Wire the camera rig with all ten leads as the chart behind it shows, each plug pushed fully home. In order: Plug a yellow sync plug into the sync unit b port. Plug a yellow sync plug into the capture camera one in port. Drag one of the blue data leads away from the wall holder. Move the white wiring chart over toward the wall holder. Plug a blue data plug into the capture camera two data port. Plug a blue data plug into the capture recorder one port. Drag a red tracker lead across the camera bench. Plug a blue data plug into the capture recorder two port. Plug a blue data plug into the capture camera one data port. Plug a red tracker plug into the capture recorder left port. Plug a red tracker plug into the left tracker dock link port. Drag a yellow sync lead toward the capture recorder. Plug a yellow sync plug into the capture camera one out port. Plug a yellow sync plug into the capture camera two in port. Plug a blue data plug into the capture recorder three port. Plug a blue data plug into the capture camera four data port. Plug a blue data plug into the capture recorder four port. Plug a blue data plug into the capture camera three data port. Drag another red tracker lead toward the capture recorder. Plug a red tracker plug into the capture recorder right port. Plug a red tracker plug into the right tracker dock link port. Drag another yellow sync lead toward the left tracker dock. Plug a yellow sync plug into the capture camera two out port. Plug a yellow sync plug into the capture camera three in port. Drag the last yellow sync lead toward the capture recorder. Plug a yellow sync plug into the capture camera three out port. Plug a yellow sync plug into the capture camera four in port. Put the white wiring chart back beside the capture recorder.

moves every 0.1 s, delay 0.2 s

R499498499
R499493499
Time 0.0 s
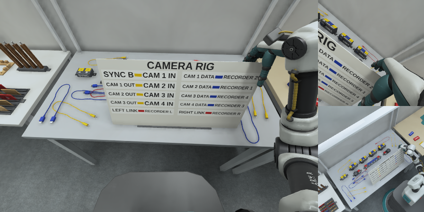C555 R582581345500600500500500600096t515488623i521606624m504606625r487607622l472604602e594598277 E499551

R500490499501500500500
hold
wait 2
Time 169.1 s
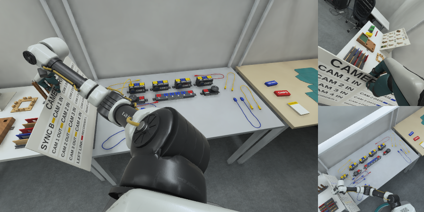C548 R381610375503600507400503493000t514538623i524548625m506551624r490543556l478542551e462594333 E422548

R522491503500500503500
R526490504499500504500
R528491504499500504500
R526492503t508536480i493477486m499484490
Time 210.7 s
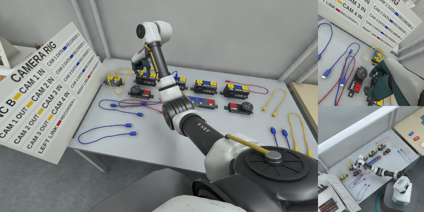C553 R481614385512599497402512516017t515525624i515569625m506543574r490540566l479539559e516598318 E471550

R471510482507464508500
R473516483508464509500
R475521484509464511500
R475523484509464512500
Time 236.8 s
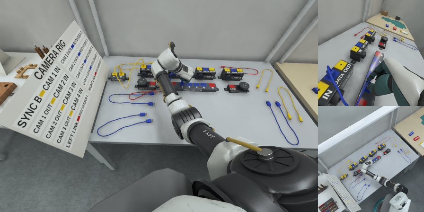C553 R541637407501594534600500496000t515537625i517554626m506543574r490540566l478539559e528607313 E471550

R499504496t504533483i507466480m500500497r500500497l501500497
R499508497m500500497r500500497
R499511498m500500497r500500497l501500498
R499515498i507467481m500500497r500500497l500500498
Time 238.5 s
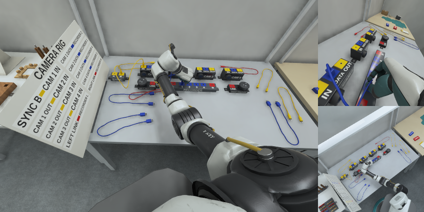C553 R541639407501594534600500496003t515533624i516559625m506543571r490540563l479539557e528607313 E471550

Rt500499500i500500501
Rm500501502
R500497498i500498500
R500489491t500501500
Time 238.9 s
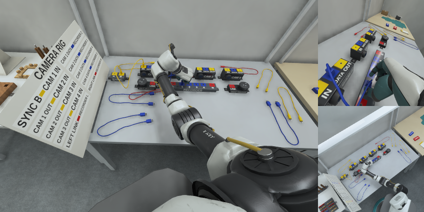C553 R541639407501594534600500496017t515524624i515570626m506543573r490540566l479539559e528607313 E471550

R499478483
R498463478499498500500
R496453478496494501500
R493456484491485502500
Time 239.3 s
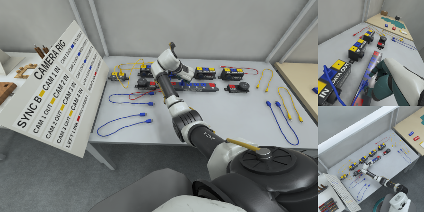C553 R540632402501594534600500497016t515525624i515569625m506544574r490540566l479539559e529610311 E471550

R488467491486477503500
R484481497484472503500
R482489499485470503500
R481495499486469503500
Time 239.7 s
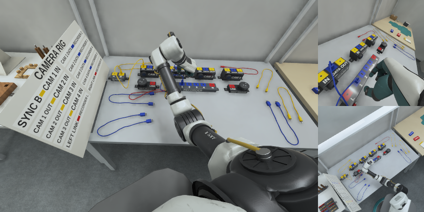C553 R536619398491598518597505522016t515525624i515569625m506544574r490540566l479539559e530608313 E471550

R480496499488468503500
R479497499489467503500
R479498499490467503500
R479498499492467502500
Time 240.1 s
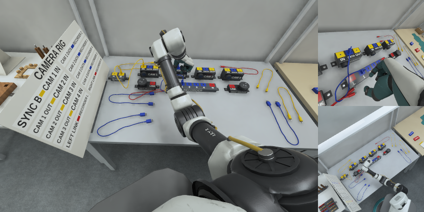C553 R528619397484599495580516558016t515525624i515569625m506544574r490540566l479539559e530605315 E471550

R478499498493466502500
R478499497495466502500
R477498497496465502500
R477498497498465502500
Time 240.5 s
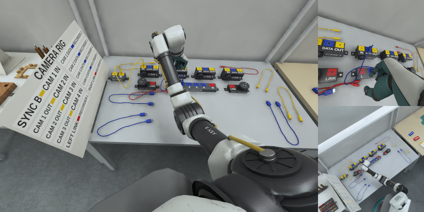C553 R520619397487597479547525585016t515525624i515569625m506544574r490540566l479539559e529604316 E471550

R478498497499466501500
R478498497501465501500
R478498496502465501500
R477498495503465501500
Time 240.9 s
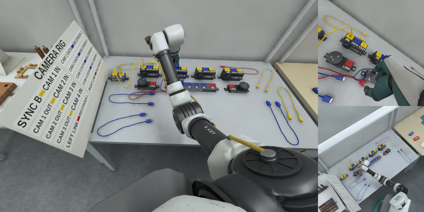C553 R512619396497596473503527596016t515525624i515569625m506544574r490540566l479539559e528603317 E471550

R477498495504465500500
R478499495506465500500
R479500495507465501500
R482503494509465501500
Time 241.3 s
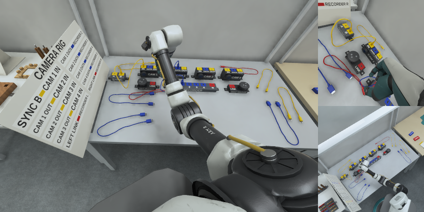C553 R504619395508597479460522589016t515525624i515569625m506544574r490540566l479539559e527604316 E471550

R485506495510465501500
R490511495511466501500
R493515495512466501500
R495518495514467501500
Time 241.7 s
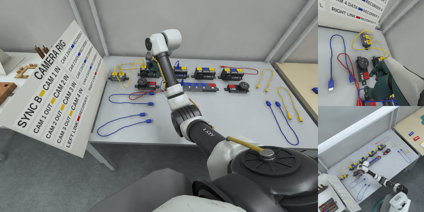C553 R498622394513599497423512563016t515525624i515569625m506544574r490540566l479539559e528606314 E471550

R495519495515467501500
R496518496515470501500
R497515496514473501500
R498512496512479501500
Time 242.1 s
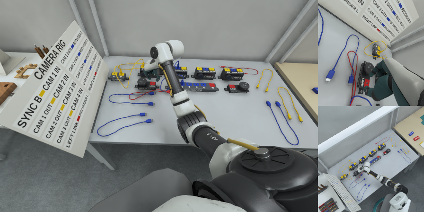C553 R496629394509597520404503526016t515525624i515569625m506544574r490540566l479539559e535611310 E471550

R498509497509484501500
R498505498505491501500
R499500499
hold
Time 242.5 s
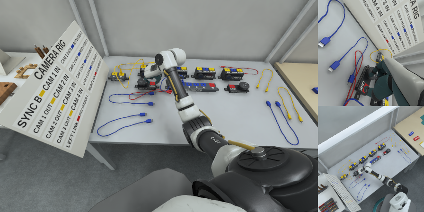C553 R495633394502594534400500504016t515525624i515569625m506544574r490540566l479539559e538613308 E471550

hold
hold
R489495495
R479491492
R472489490
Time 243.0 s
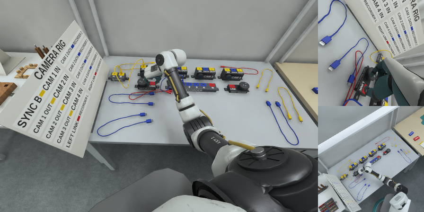C553 R494633393501594534400500504016t515525624i515569625m506544574r490540566l479539559e538613308 E471550

R474489491
R483492494
hold
hold
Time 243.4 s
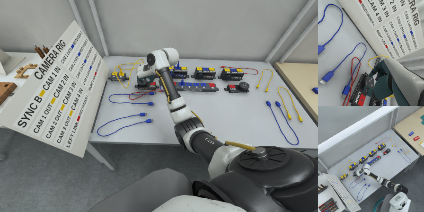C553 R485630391501594534400500504016t515525624i515569625m506544574r490540566l479539559e530614307 E471550

hold
Rt500499501i500501501
Rt500491502i499511502
Rt500478502i499523501
